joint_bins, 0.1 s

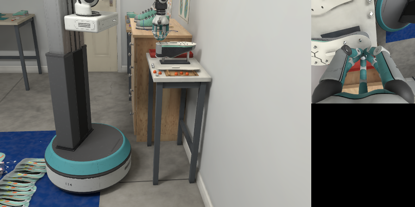R joints -33 25 120 1 35 -101, 442 256 981, 0 0 -100, -69 72 0, 14, tips 0 -15 145, 14 -5 145, 8 12 146, -9 13 146, -15 -5 145. Torso joints 772. Camera 830 -1531 1379, -20 88 -43, 97 23 3

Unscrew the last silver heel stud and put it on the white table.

128 126 128 128 129 129 0 128 128 128 128 128 128 128 128 128 128 128 128 128 128 128 128
